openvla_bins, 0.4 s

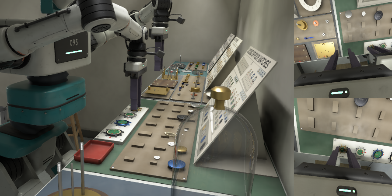R -42 27 1043, -4 96 27, -23 25 -94, 35. L 49 -130 1175, -4 96 27, -22 25 -94, 40. Base. Camera 332, 4 -96 -27

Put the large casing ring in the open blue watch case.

132 118 120 127 123 128 96 128 128 128 128 128 128 80 128 128 128
